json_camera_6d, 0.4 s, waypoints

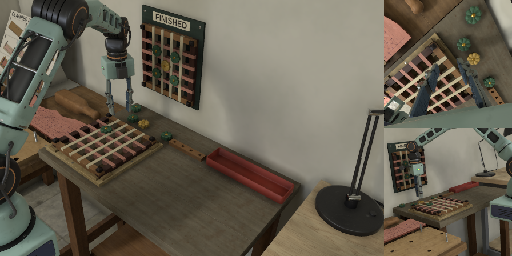R -250 -74 1254, -6 84 54, 88 -22 43, 48. Base. Camera 725, 5 -84 -55
{"arm": {"position": [-0.250, -0.074, 1.254], "rotation": [-0.474, -0.501, 0.724, 0.879, -0.216, 0.426], "gripper": 0.048}, "base": [0.000, 0.000, 0.000]}

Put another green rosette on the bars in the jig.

{"arm": {"position": [-0.217, -0.080, 1.314], "rotation": [-0.474, -0.503, 0.723, 0.879, -0.221, 0.422], "gripper": 0.048}, "base": [0.000, 0.000, 0.000]}
